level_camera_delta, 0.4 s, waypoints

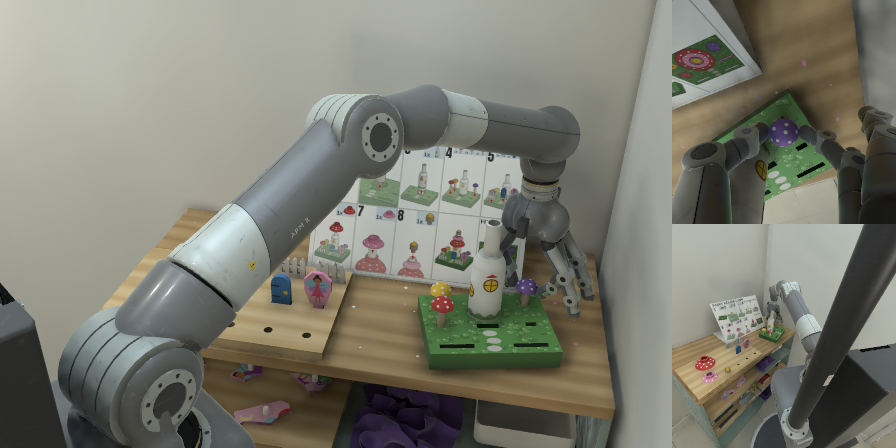R 339 744 1077, 2 100 -1, 81 -3 -59, 36, tips 0 -30 176, 30 97 176, 0 28 178, -30 94 176. Camera 828, 0 50 86, 100 0 0

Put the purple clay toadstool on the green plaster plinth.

R500488500500500500507t500496500i500511494m500503500r500512494
